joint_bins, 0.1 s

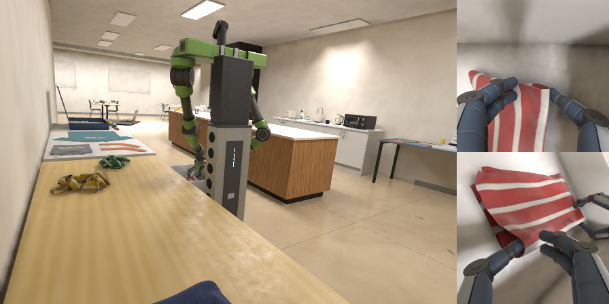R joints -39 -35 94 30 -45 25, 246 -70 683, 64 31 -70, 76 -35 54, 20, tips 0 -20 144, 12 17 145, -12 17 146. L joints -45 25 32 5 -37 123, 471 -76 647, 27 40 -88, 0 -91 -41, 41, tips 0 28 144, 12 -30 147, -12 -30 147. Torso joints 676. Base. Camera -1313 875 1309, 79 -58 -21, -58 -81 7

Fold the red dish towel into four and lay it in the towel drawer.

131 129 127 129 126 125 52 128 128 128 128 128 128 128 128 128 129 131 122 129 130 127 142 128 128 128 128 128 128 128 128 128 128 127 128 128
